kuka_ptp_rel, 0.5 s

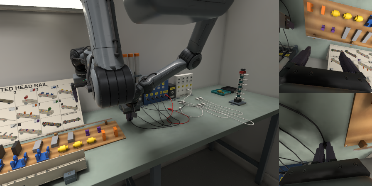R joints 27 6 -96 80 -1 -74 98, 307 79 33, 43 -1 -90, 2 100 0, 12. L joints -26 0 0 131 34 -91 -33, 314 290 203, 25 0 -97, 0 100 0, 94. Torso joints 619. Base. Camera -411 326 428, 87 -39 -31, -42 -91 -5

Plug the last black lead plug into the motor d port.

R: PTP_REL {A1 -1.10, A2 11.04, A3 10.64, A4 14.34, A5 -4.88, A6 -2.99, A7 -6.03}
R: GRIP(0.0)
L: PTP_REL {A1 -0.04, A2 -0.03, A3 0.07, A4 0.03, A5 0.00, A6 -0.01, A7 -0.07}
